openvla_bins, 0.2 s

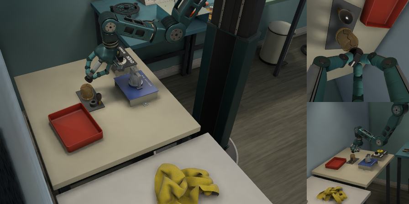R -256 -113 1265, -62 68 39, -72 -30 -63, 12, tips 0 -19 152, 11 6 151, -11 6 151. Base. Camera 896, 4 -74 -67

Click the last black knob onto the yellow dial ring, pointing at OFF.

127 105 155 152 89 93 0 128 128 128 128 128 128 127 128 128 128 128 128
